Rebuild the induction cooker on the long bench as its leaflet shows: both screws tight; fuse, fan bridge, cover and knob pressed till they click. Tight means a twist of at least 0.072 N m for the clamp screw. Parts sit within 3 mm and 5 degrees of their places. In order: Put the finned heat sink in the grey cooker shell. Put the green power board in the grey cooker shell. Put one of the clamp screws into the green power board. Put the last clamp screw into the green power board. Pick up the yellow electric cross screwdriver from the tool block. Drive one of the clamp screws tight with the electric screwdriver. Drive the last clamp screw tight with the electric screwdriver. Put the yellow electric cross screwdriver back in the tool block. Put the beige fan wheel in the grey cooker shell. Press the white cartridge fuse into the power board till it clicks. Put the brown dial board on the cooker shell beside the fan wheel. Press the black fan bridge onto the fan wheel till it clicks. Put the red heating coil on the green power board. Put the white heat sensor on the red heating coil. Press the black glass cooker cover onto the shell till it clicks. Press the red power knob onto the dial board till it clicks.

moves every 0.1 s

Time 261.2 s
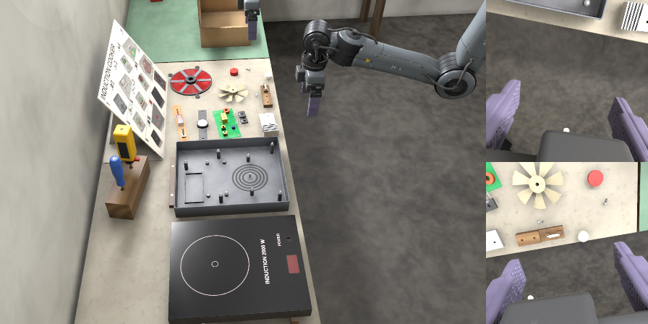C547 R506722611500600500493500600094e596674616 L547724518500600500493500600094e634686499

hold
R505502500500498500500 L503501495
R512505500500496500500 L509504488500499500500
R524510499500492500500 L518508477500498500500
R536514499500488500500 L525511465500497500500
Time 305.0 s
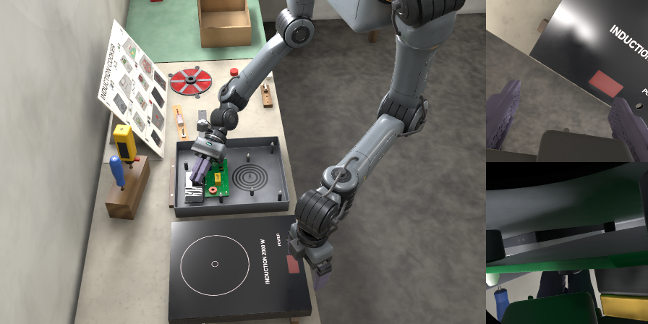C547 R462770483460539417590499456008e537687560 L534744394500600500454500589094e592685464

R499500500500500500508
hold
hold
hold
hold
hold
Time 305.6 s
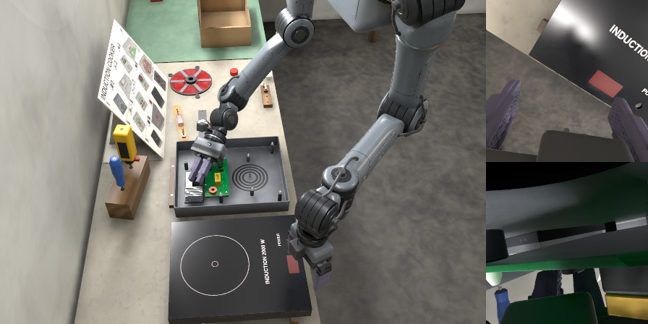C547 R462770483460539417590499456016e537687560 L534744394500600500454500589094e592685464

R500491500
R501481501501499500506
R505476509504497500500
R508477520508494499500
R512487535513489498500
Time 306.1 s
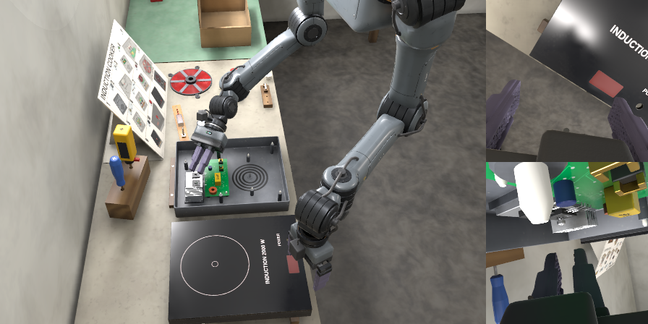C547 R464761487464545418592501460019e548687563 L534744394500600500454500589094e592685464

R516497546516485497500
R518502551518483496500
R519504552519483496500
R519504553520483496500e492495532
R519504554520483497500e492495525
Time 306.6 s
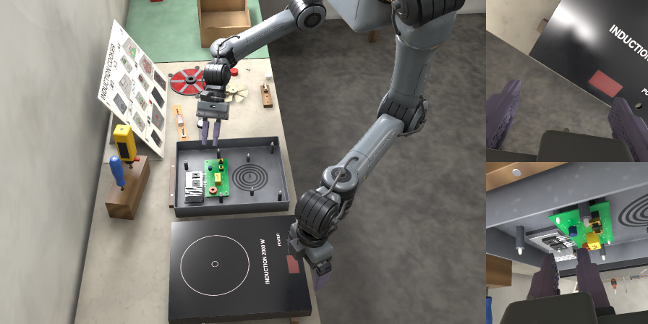C547 R474761515491573433599503490022e547685583 L534744394500600500454500589094e592685464

R518504554519483498500e491494526
R518504555519483499500e491493529
R517503556519483501500
R516503555519483504500
R516503555519483506500
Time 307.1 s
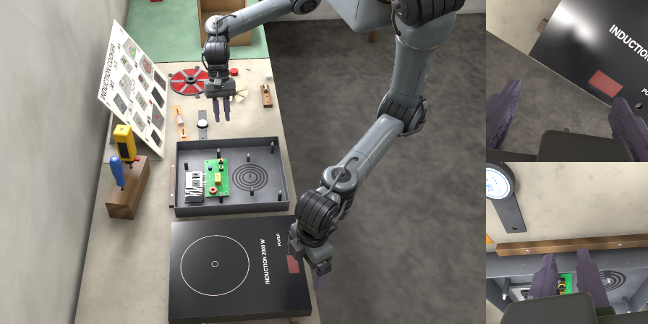C547 R483762545506593463597503523022e546681599 L534744394500600500454500589094e592685464

R516502555519483507500
R514501555518483507500
R514501555518483507500
R514500555518483508500
R513500555518484509500e509461545
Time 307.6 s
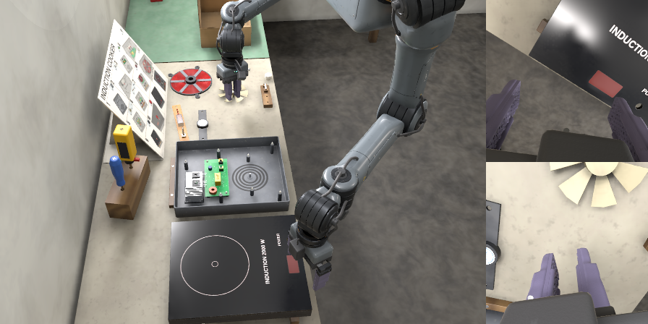C547 R491763576498600499584503554022e554668618 L534744394500600500454500589094e592685464

R512500553516484511500e501452549
R510499551513484513500e494448546
R510499548511485514500e488451538
R510499546510485514500e486459528
R510498547510485515500e485468519
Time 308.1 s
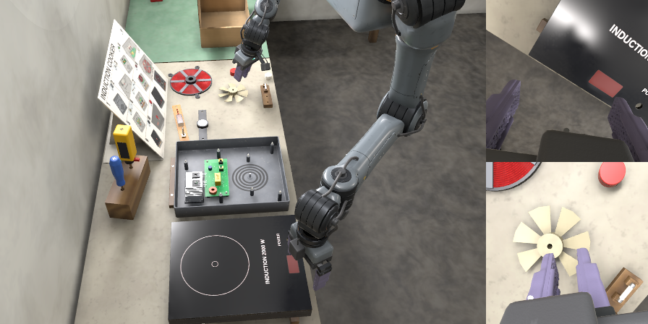C547 R497762603472594519564503577022e550643640 L534744394500600500454500589094e592685464

R510497550511484517500e491479511
R509497552511483518500
R510498551511483517500
R509504544510486515500
R507515532508489512500
